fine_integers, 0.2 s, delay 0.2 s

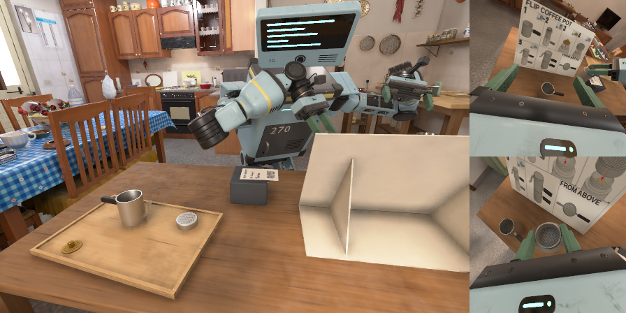R 473 -87 196, 61 26 -75, 37 -93 -2, 48. L 461 215 266, 71 -59 -38, -57 -80 19, 110. Base. Camera 1019 -518 389, -90 24 -37, 28 96 -3
47283,-8655,19635,-27600,-5157,-10325,4822,46074,21527,26567,22044,-5466,13627,11000,0,0,0

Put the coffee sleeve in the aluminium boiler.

44135,416,19582,-26267,-7424,-10530,3823,46074,21554,26563,22036,-5465,13629,11000,-11,5,-3
